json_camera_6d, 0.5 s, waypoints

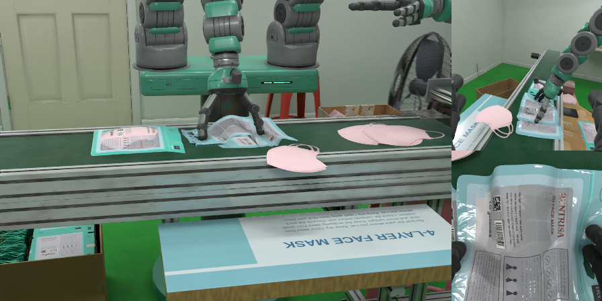R 12 -44 1224, 7 100 3, -94 8 -33, 126, tips 0 -74 144, 12 69 147, -12 69 147. L 341 -314 1196, -90 21 -38, -44 -38 81, 126, tips 0 75 145, 12 -74 147, -12 -74 147. Camera 1219, 2 -93 -36
{"right": {"position": [0.012, -0.044, 1.224], "rotation": [0.330, 0.004, -0.944, -0.942, 0.075, -0.328], "gripper": 0.126, "thumb": [0.000, -0.074, 0.144], "index": [0.012, 0.069, 0.147], "middle": [-0.012, 0.069, 0.147]}, "left": {"position": [0.341, -0.314, 1.196], "rotation": [-0.022, -0.901, -0.434, -0.436, -0.382, 0.815], "gripper": 0.126, "thumb": [0.000, 0.075, 0.145], "index": [0.012, -0.074, 0.147], "middle": [-0.012, -0.074, 0.147]}}

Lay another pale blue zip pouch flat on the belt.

{"right": {"position": [0.016, -0.044, 1.224], "rotation": [0.330, 0.003, -0.944, -0.941, 0.075, -0.329], "gripper": 0.126, "thumb": [0.000, -0.076, 0.145], "index": [0.012, 0.074, 0.147], "middle": [-0.012, 0.074, 0.147]}, "left": {"position": [0.341, -0.314, 1.196], "rotation": [-0.022, -0.901, -0.434, -0.436, -0.382, 0.815], "gripper": 0.126, "thumb": [0.000, 0.075, 0.145], "index": [0.012, -0.074, 0.147], "middle": [-0.012, -0.074, 0.147]}}
